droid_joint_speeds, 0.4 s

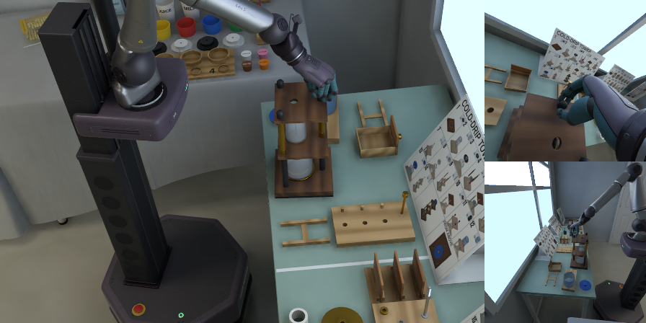R joints 25 25 41 114 -74 27 81, 542 60 314, 0 2 -100, 99 -17 0, 14, tips 15 30 125, 24 60 126, 7 59 125, -10 42 58, -21 41 52. Torso joints 783. Base. Camera 726 -1293 1490, -21 66 -72, 97 20 -10

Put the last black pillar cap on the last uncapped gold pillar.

[0.00, 0.00, 0.00, 0.00, 0.00, 0.00, 0.00, 0.73, 0.000, -0.008, 0.000, 0.000, 0.018, 0.000, 0.000, 0.018, 0.000, 0.000, 0.000, 0.005, 0.000, -0.003, 0.009, 0.000, 0.000, 0.000, 0.000]
